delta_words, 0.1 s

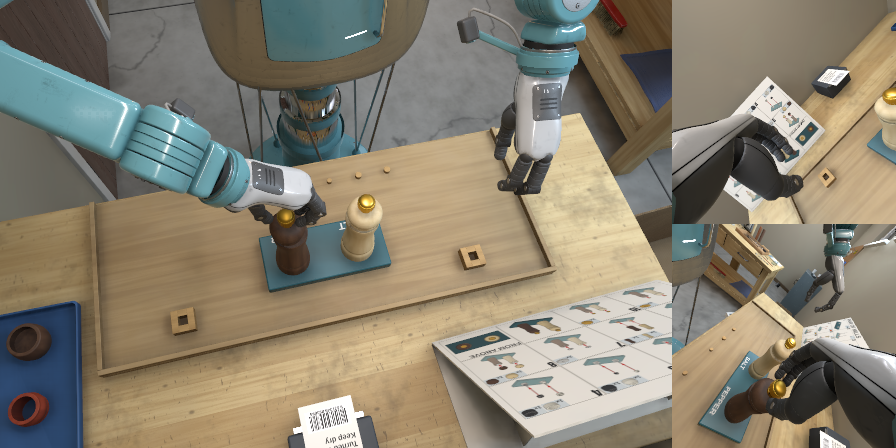R -47 612 286, -1 100 0, 100 1 9, 28, tips 15 25 124, 24 68 125, 6 69 125. L 249 570 342, 0 100 0, -13 0 99, 31, tips 15 -24 124, 24 -70 125, 7 -70 125. Base. Camera 819, 3 91 41, 100 -4 0

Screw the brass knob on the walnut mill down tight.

R right 1 ccw 26 open 1t500500500i500500500m500499500 L right 0 tipaway 0 open 1t501500500i500500500m500500500 B500500500
